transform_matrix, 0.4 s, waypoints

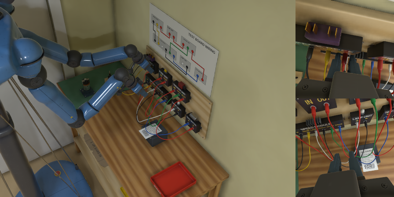R 620 -211 286, 57 0 -82, 0 -100 0, 22. L 770 -45 282, 58 0 -82, 0 -100 0, 21. Base. Camera -57 -1310 1437, 40 62 -68, 84 -54 0
right matrix: 0.819 0.001 0.574 0.620 0.000 -1.000 0.002 -0.211 0.574 -0.002 -0.819 0.286; gripper: 0.022
left matrix: 0.818 -0.002 0.576 0.770 0.001 -1.000 -0.004 -0.045 0.576 0.004 -0.818 0.282; gripper: 0.021
base: 0.000 0.000 0.000

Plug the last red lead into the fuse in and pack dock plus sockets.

right matrix: 0.819 0.001 0.574 0.618 0.000 -1.000 0.002 -0.211 0.574 -0.002 -0.819 0.285
left matrix: 0.818 -0.002 0.576 0.768 0.000 -1.000 -0.004 -0.045 0.576 0.003 -0.818 0.283; gripper: 0.022
